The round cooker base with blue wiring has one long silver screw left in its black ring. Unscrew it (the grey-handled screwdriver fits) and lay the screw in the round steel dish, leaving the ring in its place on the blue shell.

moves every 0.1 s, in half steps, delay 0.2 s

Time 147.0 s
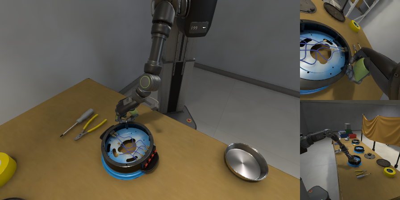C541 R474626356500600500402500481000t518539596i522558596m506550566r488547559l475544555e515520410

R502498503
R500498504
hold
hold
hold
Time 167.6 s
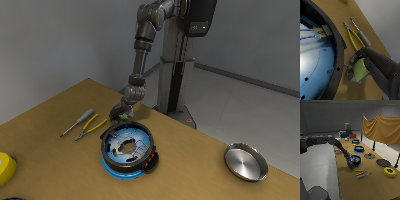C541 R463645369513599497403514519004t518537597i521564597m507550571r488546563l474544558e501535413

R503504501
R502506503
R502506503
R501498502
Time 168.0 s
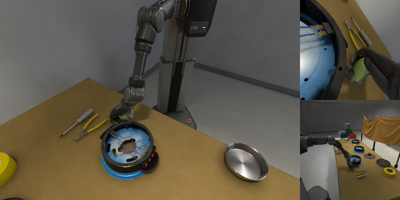C541 R463646369513599497403514519004t518537597i521564597m507550571r488546563l474544558e501537413

hold
hold
hold
hold
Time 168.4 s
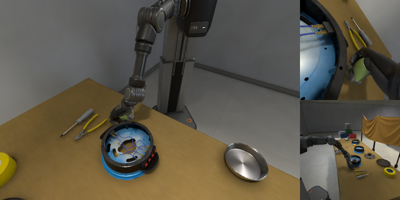C541 R463647369513599497403514519004t518537597i521564597m507550571r488546563l474544558e501537413

hold
R502500503500500504500
R502502503502500511500
hold
R504502502i499501501
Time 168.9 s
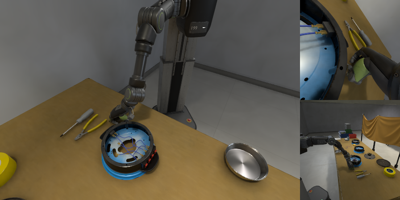C541 R463647369512599497403512519004t518537597i522564597m507550571r488546563l474544558e501538413

hold
hold
R502502503
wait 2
Rt500505500i500496500
hold
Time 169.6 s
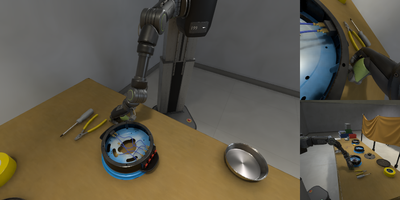C541 R463647369508600498402509519004t518537597i521564596m507550571r488546563l474544558e503538412

Ri501496499
Rt500504500i501496499
Rt500499501i500499500
Rt500501499i500498499m500500499r500500499l500500499
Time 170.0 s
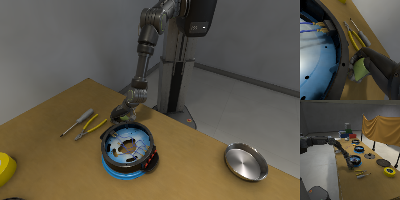C541 R463647369509600498402509519000t519541597i522560596m507550571r488546563l474544558e503538412

Rm500499497r500500498l500500498
Rt500502499i500497499
Rm500500497r500500498l501500498
Rm500500497r500500498l501500498
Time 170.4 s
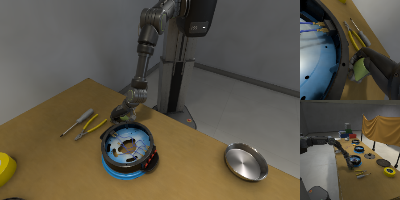C541 R463647369509600498402509519000t518541596i522560596m507549569r488546562l474544557e503538412

hold
Rt501503499m500500498r500500498l500500498
hold
hold
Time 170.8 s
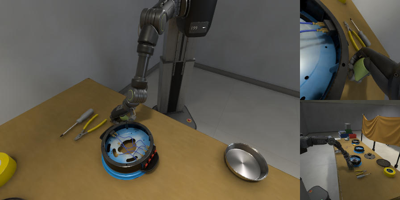C541 R463647369509600498402509520000t518541596i522559596m507549566r488546560l475544555e503539412

R501500502t501502500m500500499r500501499l500501500
R501498502
Ri500498499
R503496501m500500501
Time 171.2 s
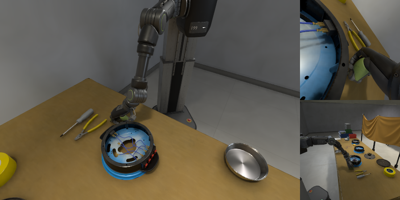C541 R463647369509600498402509519000t518541596i522559596m507550565r488547558l475544554e503538412

R503494501r500500501
Ri500499499
R501494502l500500501
R501494502
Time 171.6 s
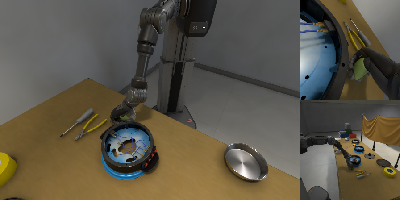C541 R463647369509600498402509520000t519543596i522558595m507549565r488547558l475545554e503538412

R501492502t500501500
R501492502i500499500m500500501
hold
hold
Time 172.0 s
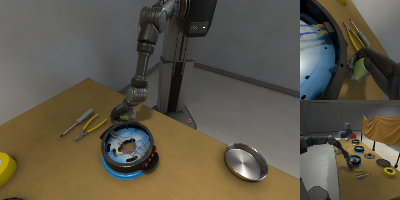C541 R463646369509600498402509520000t519543596i522558595m507549565r488547559l475545555e503537412

hold
hold
R501484502
R501468502499498503500
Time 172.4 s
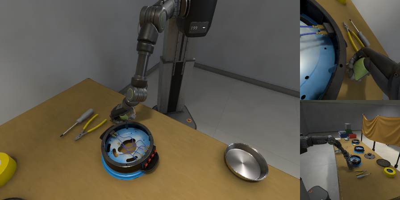C541 R463645369509600498402509520000t519543597i522557595m507549566r488547559l475545555e503537412

R501452502500496507500
R503450505503494512500
R505456504503494512500t500501499
R504468502502494511500
